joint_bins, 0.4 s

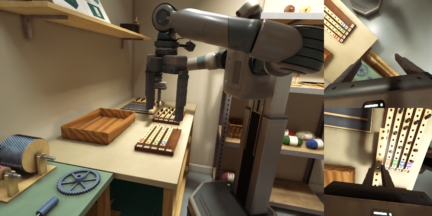R joints 72 52 -78 119 79 -93 -2, 522 -267 895, 0 -1 -100, -92 39 -1, 23. L joints 98 62 -85 92 -86 101 -119, 603 459 1065, 0 0 -100, -50 87 0, 128. Torso joints 711. Base. Camera 708 1022 1229, -17 -95 -26, -99 16 5

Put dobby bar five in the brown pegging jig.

128 85 125 131 124 117 172 27 128 128 128 128 128 128 128 255 128 128 128 128
